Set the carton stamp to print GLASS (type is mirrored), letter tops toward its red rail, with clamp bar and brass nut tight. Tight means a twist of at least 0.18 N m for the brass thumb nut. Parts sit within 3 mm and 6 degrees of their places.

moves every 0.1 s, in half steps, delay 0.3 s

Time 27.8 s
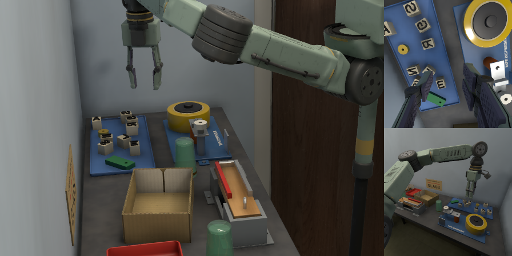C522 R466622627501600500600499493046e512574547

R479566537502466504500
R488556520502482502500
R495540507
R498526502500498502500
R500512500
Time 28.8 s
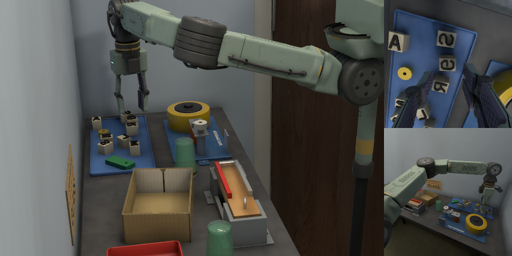C522 R456644644500600500592500538046e501582566

R500534500
R500530500
R500522500
hold
R500502500
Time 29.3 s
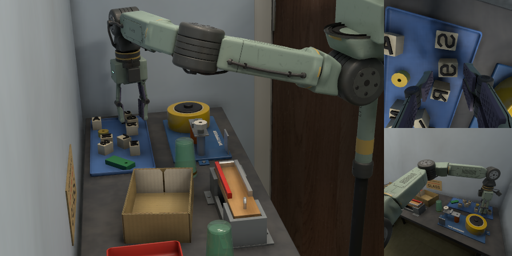C522 R456650644500600500593500537046e501585566

R500500500500500500476
hold
hold
hold
hold
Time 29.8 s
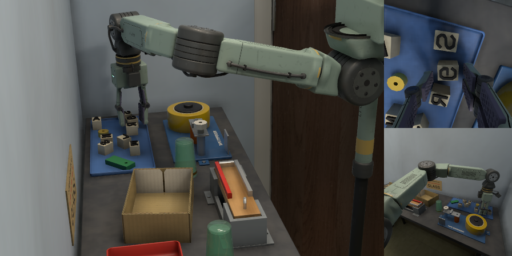C522 R456652644500600500593500537044e500587566

hold
R500496500
R500484500
R500468500500500500490
R500450500
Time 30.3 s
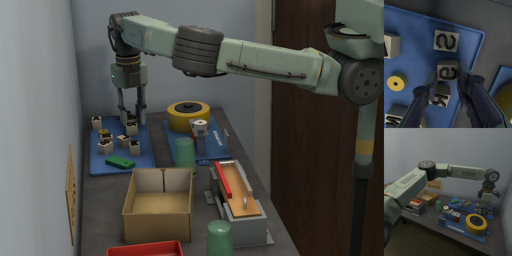C522 R456652644500600500593500537029e500587566

R500440500
R500452500
R500470502
R500488500
R500496500
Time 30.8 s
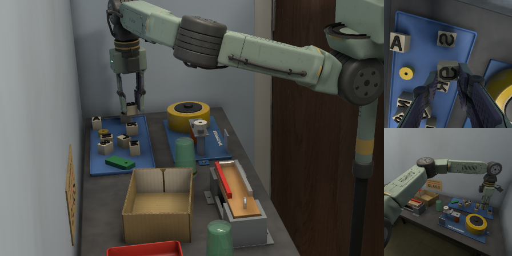C522 R456641644500600500593500537029e501582566

hold
hold
R500488498500492500500
R501472496500480500500
R508448487500462500500e509486489
R517434474500446500500e513484476
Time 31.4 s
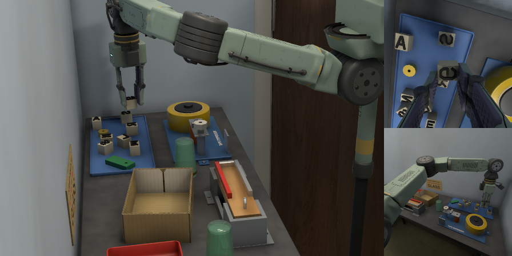C522 R456639644500600500593500537029e502580567

R532442449500434500500e526472452
R545458430500428498500e531484429
R553476414500424498500e539492412
R559492408500424498500e548492407
R562500403500422498500e554506402
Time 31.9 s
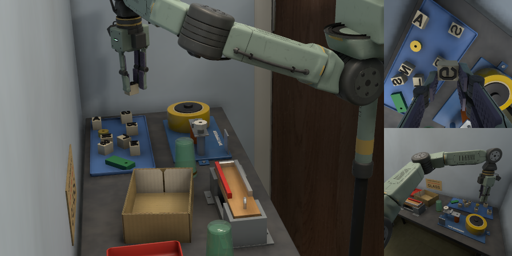C522 R460626638499600500571500570029e506575561

R562500403500422498500e561504407
R560502403499424496500e572494414
R562500405499424496500e572508416
R562500405500426498500e577514421
R562502403500424498500e593500425
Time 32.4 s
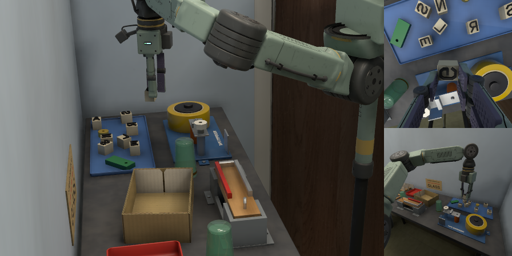C522 R475623614499600500508500600029e519575536

R562502403500424498500e606488434
R562500405500424498500e614486445
R562500403500422498500e621488452
R562500403500422498500e624492460
R555500412500426498500e602514465
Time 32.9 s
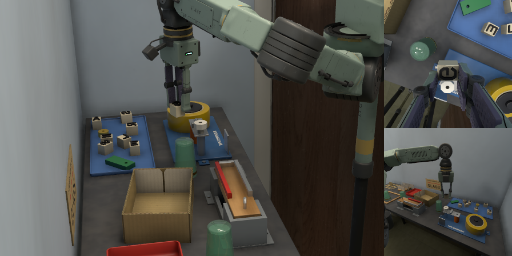C522 R491623588500600501442499581029e543574515

R550502421500426498500e591522472
R542502434500430498500e583508485
R533500447500438498500
R522500465500454498500
R513500478500470498500
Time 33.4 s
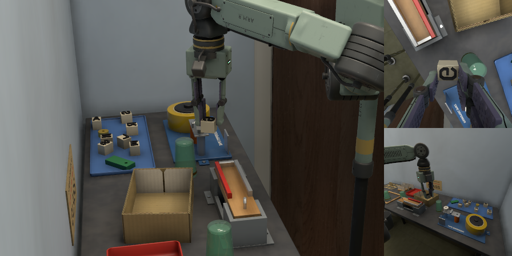C522 R507623564499600501403499524029e573576504

hold
R502500498500496500500
hold
hold
R502508488
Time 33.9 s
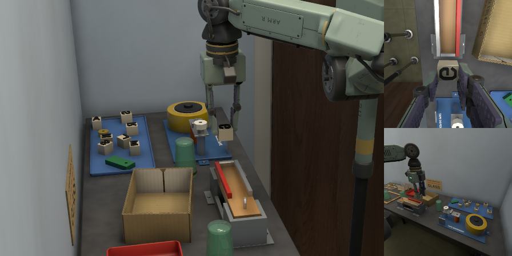C522 R512623556500600501401500487029e586574504

R503516475
R504524467
R504532467
R503540479
R501542494
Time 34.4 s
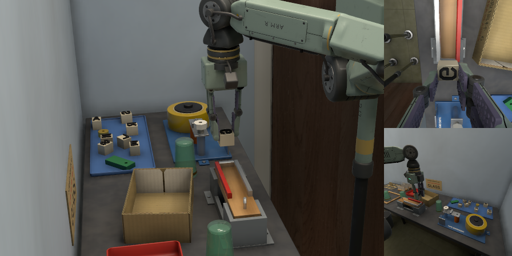C522 R513625552500600501401500487029e588575503

R500534500
R500528502
R501520504
R499514504
R498506502
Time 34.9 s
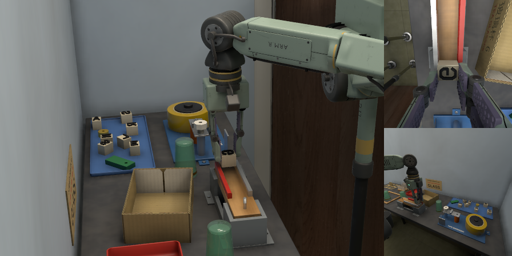C522 R513635549500600501401500487029e590580502

hold
hold
R500500500500500500510
R500500500500500500507
hold
hold
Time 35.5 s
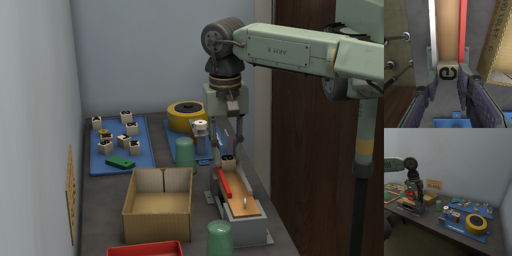C522 R513637549500600501401500487029e590581501

R500492500e498502500
R500480500e498500500
R497470504500502500500
R490464513500508500500
R475468527500522500500
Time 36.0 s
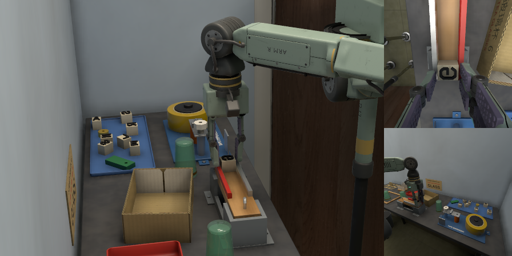C522 R513637549500600501401500487036e590581501

R456478546500542500500
R443490560500558500500
R438496567500568500500
R438500567500574500500
R440502564500576502500
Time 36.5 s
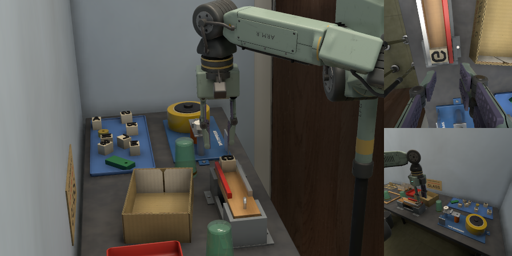C522 R508629555500600501400500503036e581579502

R438500567500576502500e399522527
R438500569500576502500e398524535
R438500567500576502500
R440500564500574502500
R438500567500578502500
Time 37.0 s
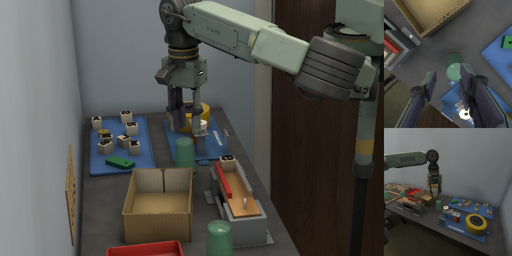C522 R491628573501600500424500565036e552581508

R438502567500576502500
R440502566500576500500
R438500567500576502500e442488562
R438504565500576502500e448486563
R440510564500576502500
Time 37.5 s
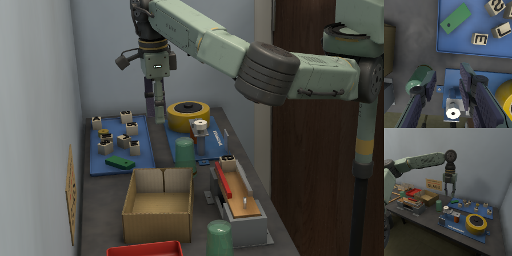C522 R475629591501600500485500599036e528586521

R443524560502570502500
R450540553502560502500
R461550541500546502500
R475552525500526502500
R487544512502512502500
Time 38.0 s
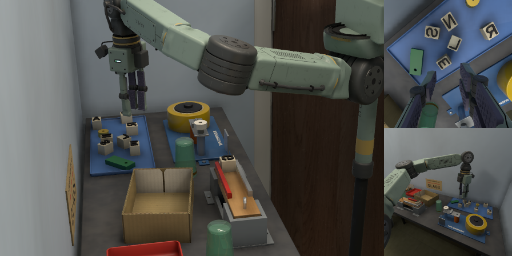C522 R459631608501600500551500586036e512587538

R496530502
R500514500500502502500
R500506500
hold
hold
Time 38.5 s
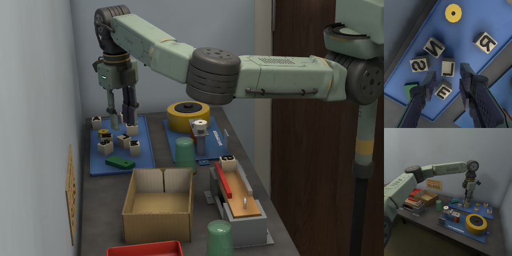C522 R453643615501600500570499571036e507594544

hold
R500510500500506500500
R500524500500512500500
R500534502500510500500
R500534502500506500500
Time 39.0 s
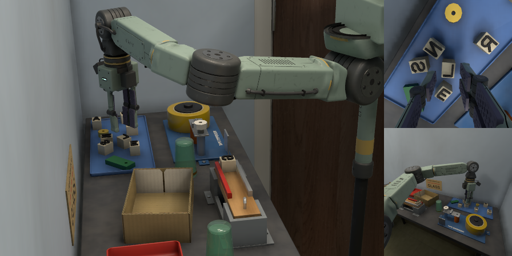C522 R453644615500600500571500570036e507594544

R500528500
R500520500
R500510500
R500504500
hold
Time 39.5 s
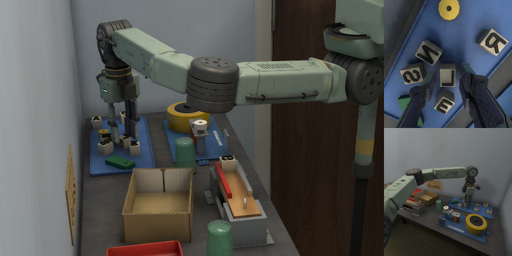C522 R453652615500600500576500566036e507598543

R500500500500500500480
hold
hold
hold
hold
hold
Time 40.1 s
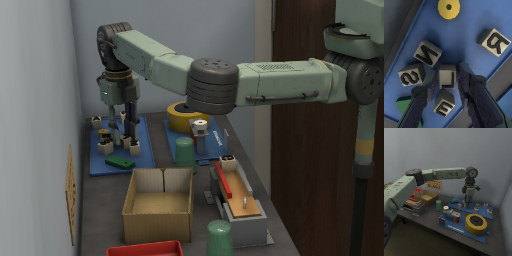C522 R453653615500600500576500566030e507599543

hold
hold
R500492500500500500490
R500476500
R500458500
R500442500
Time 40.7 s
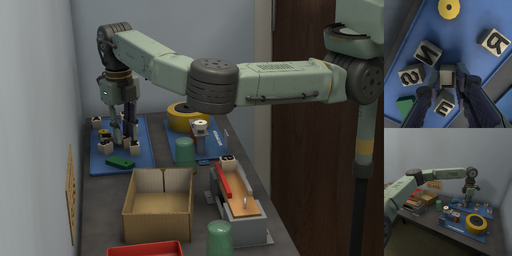C522 R453652615500600500575500566023e507599543

R500444500
R500460500
R500480500
hold
hold
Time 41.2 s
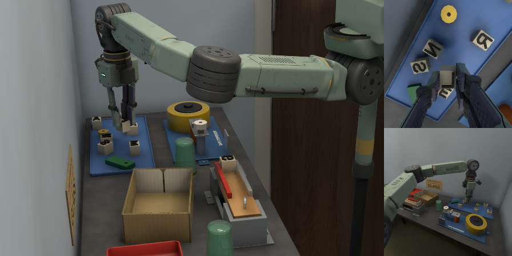C522 R453640615500600500576500566023e507593544

R500500500
hold
R500492500500498500500
R500480500500494500500
R507460493500488500500
R516440480500480500500
R531434460500472500500
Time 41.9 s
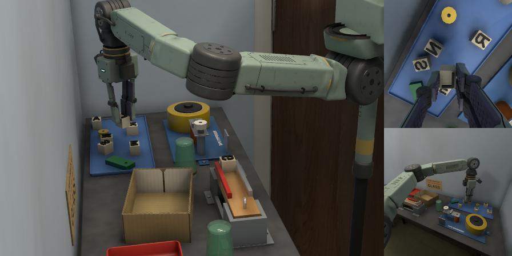C522 R453639615500600500575500566023e507591545

R548446437500468500500e543478444
R564468417500468498500
R574488404500468498500
R583496394500466498500
R585500392500466498500
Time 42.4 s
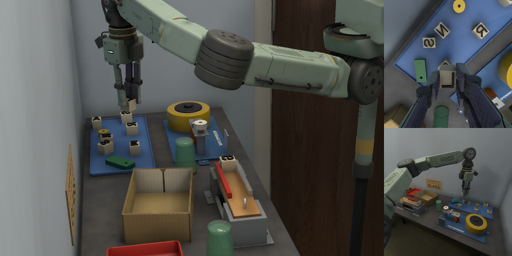C522 R458626609499600500563500578023e514584537

R585500392500468498500e617486420
R585502392499468496500e628476431
R583500394499468496500
R583500392500466498500
R583502392500466498500
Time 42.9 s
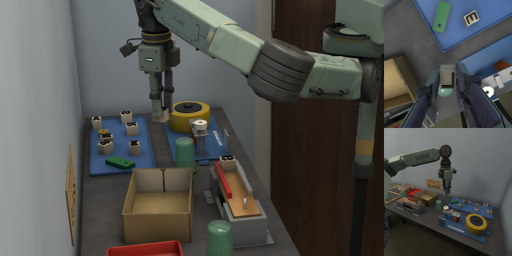C522 R478623582499600500536500593023e540583514

R581500397500468498500e634500475
R576504403500470498500e636484490
R568508417500472498500
R552518435500478498500
R534530453500486498500
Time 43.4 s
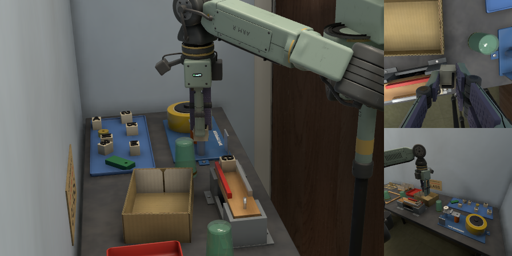C522 R502623551500600500504500600023e575583501

R521538473
R507540491
R502538498
R500532500
R500522500
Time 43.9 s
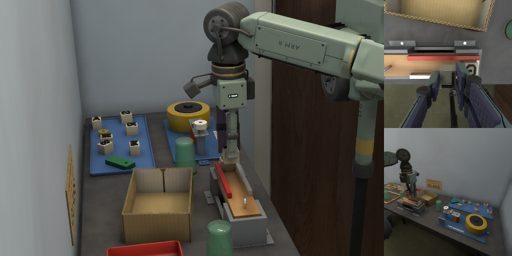C522 R515628536501600500487500599023e596585500

R500518500
R500514500
hold
hold
hold
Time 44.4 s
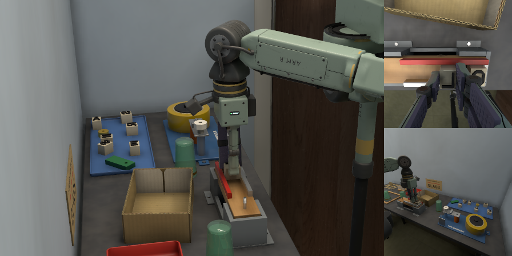C522 R515637536501600500487500599023e596589500

R500498500500500502510
R500500500500500502507
R500500500
hold
R500492500
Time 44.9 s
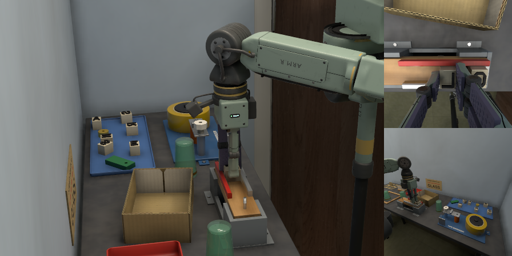C522 R515637536501600500487500599023e597590500

R500480500
R495470505500504498516
R488464516500510498500
R473468538500526498500
R456480562500544498500
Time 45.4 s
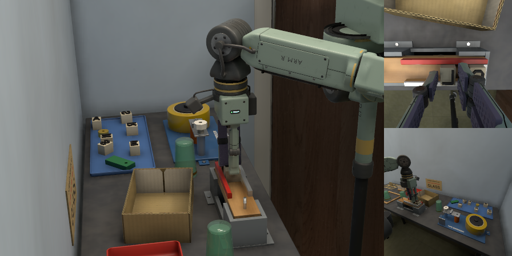C522 R515635536500600500487500599030e597589500

R440490582499560496500
R433496589499570496500
R431500594499576496500
R433502591498576496500
R431500594498578496500
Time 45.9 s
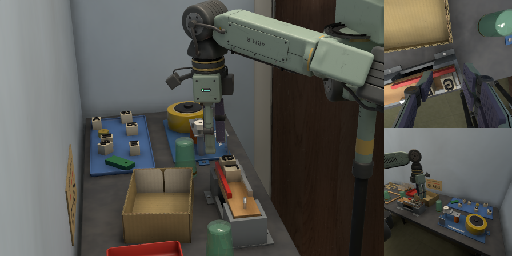C522 R504628551503600499525500597046e579584500

R431500594498576498500
R433500591496576499500e395482564
R433500591496576499500e406476571
R431500594496576501500e409486576
R430502594496576501500
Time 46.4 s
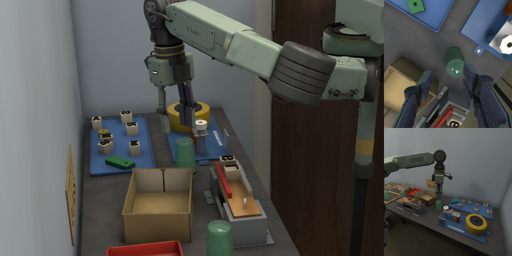C522 R486629576505600494582500557046e544584511

R431502590496576501500
R431500592496576502500
R430500594496578502500
R431500592496576502500
R431502592499576504500
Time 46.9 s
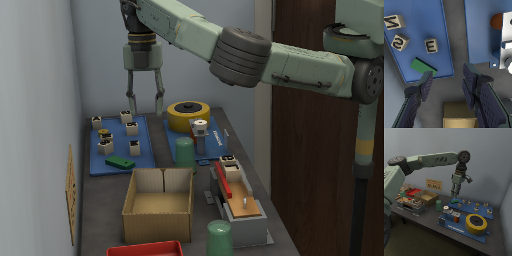C522 R467628601500599487599499489046e519581532

R429500592499576506500
R429502590499576506500
R429508592499578506500
R435520587499572506500
R441534576499564506500
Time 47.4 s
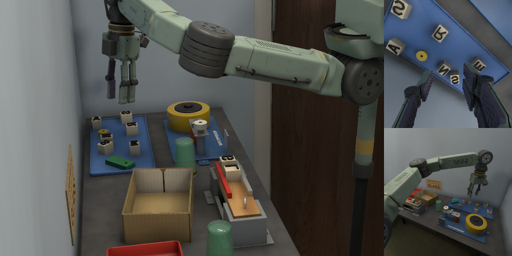C522 R449628626488599488568499426046e505584555

R453546559501550506500
R470552534501530504500
R484546514501514504500
R492534503
R498518498
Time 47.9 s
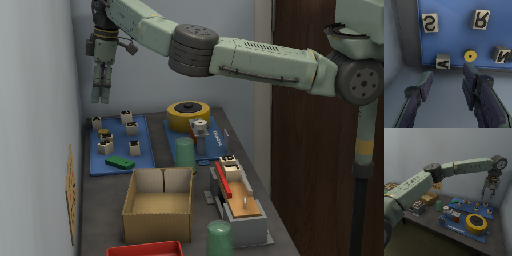C522 R435635645481598496520499402046e498589575

R500508498
hold
hold
hold
hold
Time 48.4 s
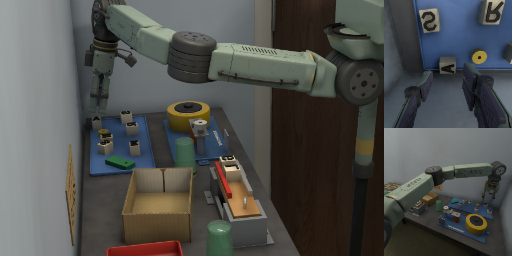C522 R433643647479598497513500401046e497593575

R498512500
R498524502
R498534502
R500534502
R500528500
R500520500
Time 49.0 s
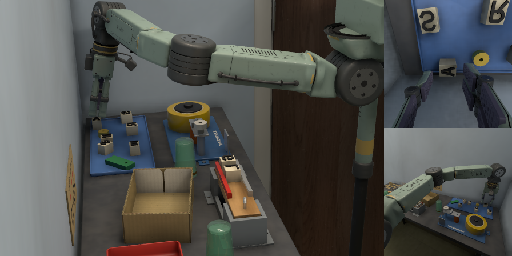C522 R433645647479598497514500401046e497594575

R500510500
hold
hold
R500500500500500500476
hold
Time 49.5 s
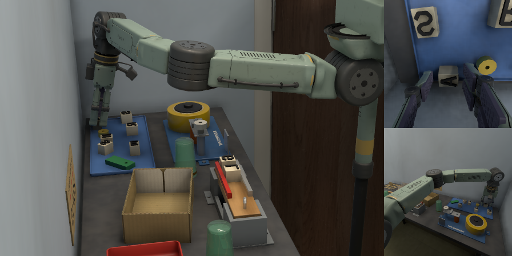C522 R433652648479598497514500401046e496597575

hold
hold
hold
hold
R500498500
R500484500
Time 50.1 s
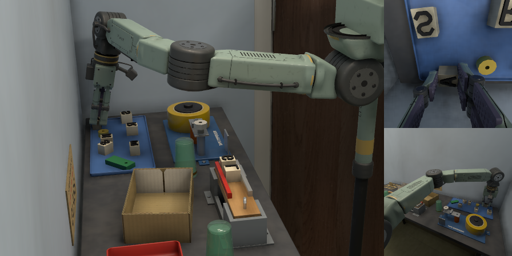C522 R433652648479598497514500401030e496597575

R500466500500500500490
R500448500
R500442500
R500452500
R500470500
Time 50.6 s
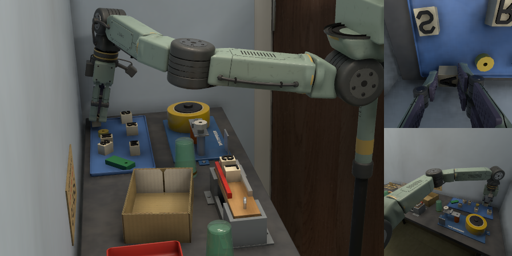C522 R433648648479598497514500401029e497596575

R500488500
R500496500
hold
hold
R500488500500496500500
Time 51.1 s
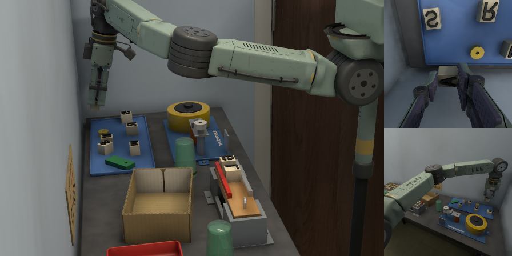C522 R433638648479598497514500401029e497591576

R502472498500490500500
R508450487500482500500
R519436473500476500500
R534440451500472500500
R550454431500468500500
R563476409500466498500e525488410
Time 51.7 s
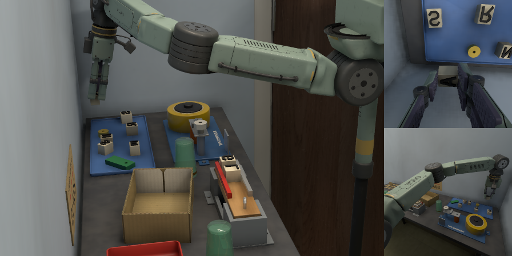C522 R434632646479598495521500402029e498587577

R571490398500466498500e533494397
R573500394500466498500
R579502391499466496500
R577502393499466496500
R576502389500466498500
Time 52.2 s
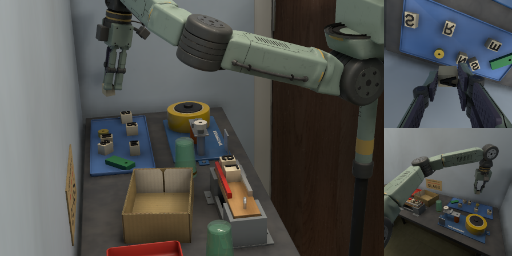C522 R447622627481598490548501412029e505581557

R577500393500466498500
R579500391500464498500
R577500393500466498500
R577502391499466496500
R579500391499466496500e610486431
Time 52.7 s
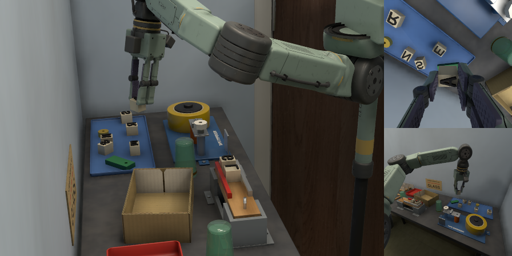C522 R468622598485598485573501431029e522579530

R577500391500466498500e621480440
R577500393500466498500e622490448
R577502393500466498500e617508455
R575502393500466498500e618514462
R575500395500466498500e633490481
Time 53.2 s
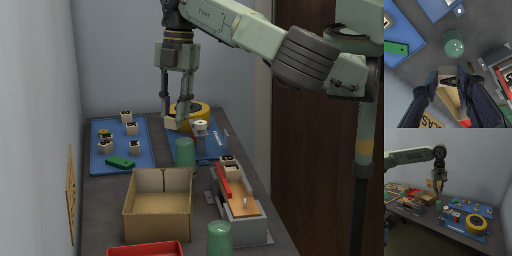C522 R488622569490598481590501457029e549577511

R570502404500466498500e626482494
R560506418498466500500e600500497
R548518433498468500500e572514497
R534530451500470498500e548514498
R519538473500474498500
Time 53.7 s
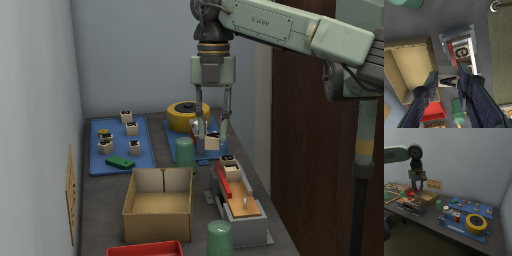C522 R508622542497598480599500487029e583577503

R507542491500482500500
R502536498500490500500
R500530500
R498524502
R499522504
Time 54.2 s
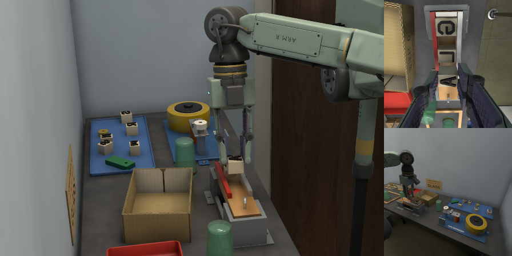C522 R516630531503598479599500512029e594580502

R497514510
R496506519
R497500523
R497500521
R498500516
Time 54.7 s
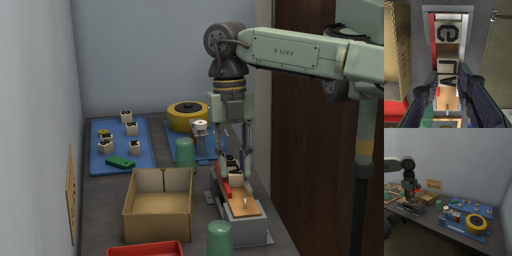C522 R516636532503598480599500514029e593583501

R500500512
R499500506
hold
hold
hold
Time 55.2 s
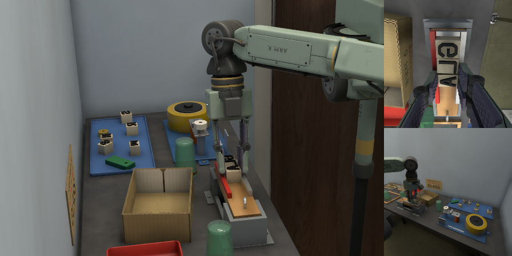C522 R515636537503598479599500514029e590581501

R500500500500500500511
hold
hold
hold
hold
